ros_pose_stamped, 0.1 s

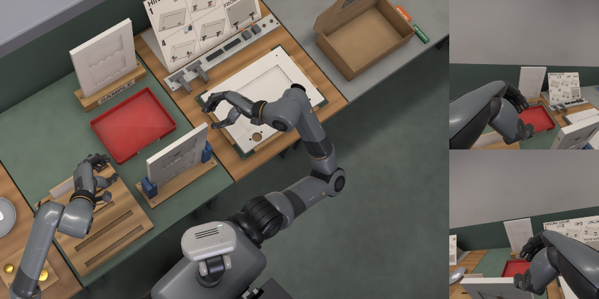R 360 -315 388, 30 68 -67, 93 -35 6, 34, tips 17 22 123, 26 72 124, 6 74 124, -15 76 121. L 443 -7 375, -8 -69 -72, -99 16 -5, 32, tips 17 -23 123, 26 -70 124, 6 -71 125, -15 -71 121. Base. Camera -44 216 1929, 19 -30 -94, -70 -71 8
right_pose: {position: {x: 0.3600, y: -0.3149, z: 0.3881}, orientation: {x: -0.744, y: -0.528, z: -0.350, w: 0.211}}
right_gripper: {position: 0.0340}
right_thumb: {thumb_x: 0.0171, thumb_y: 0.0224, thumb_z: 0.1227}
right_index: {index_x: 0.0258, index_y: 0.0721, index_z: 0.1240}
right_middle: {middle_x: 0.0056, middle_y: 0.0737, middle_z: 0.1241}
right_ring: {ring_x: -0.0151, ring_y: 0.0756, ring_z: 0.1212}
left_pose: {position: {x: 0.4435, y: -0.0072, z: 0.3748}, orientation: {x: 0.595, y: -0.710, z: 0.260, w: 0.271}}
left_gripper: {position: 0.0316}
left_thumb: {thumb_x: 0.0172, thumb_y: -0.0227, thumb_z: 0.1234}
left_index: {index_x: 0.0256, index_y: -0.0701, index_z: 0.1245}
left_middle: {middle_x: 0.0056, middle_y: -0.0714, middle_z: 0.1245}
left_ring: {ring_x: -0.0148, ring_y: -0.0714, ring_z: 0.1211}
base: {forward: 0.0000, left: 0.0000, turn_left: 0.000}

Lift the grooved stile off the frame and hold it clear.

right_pose: {position: {x: 0.3721, y: -0.2778, z: 0.3821}, orientation: {x: -0.725, y: -0.580, z: -0.307, w: 0.208}}
right_gripper: {position: 0.0402}
right_thumb: {thumb_x: 0.0170, thumb_y: 0.0183, thumb_z: 0.1237}
right_index: {index_x: 0.0260, index_y: 0.0750, index_z: 0.1244}
right_middle: {middle_x: 0.0056, middle_y: 0.0752, middle_z: 0.1246}
right_ring: {ring_x: -0.0152, ring_y: 0.0754, ring_z: 0.1212}
left_pose: {position: {x: 0.4389, y: -0.0124, z: 0.3703}, orientation: {x: 0.592, y: -0.721, z: 0.258, w: 0.252}}
left_gripper: {position: 0.0315}
left_thumb: {thumb_x: 0.0170, thumb_y: -0.0227, thumb_z: 0.1236}
left_index: {index_x: 0.0258, index_y: -0.0704, index_z: 0.1246}
left_middle: {middle_x: 0.0056, middle_y: -0.0714, middle_z: 0.1247}
left_ring: {ring_x: -0.0148, ring_y: -0.0711, ring_z: 0.1211}
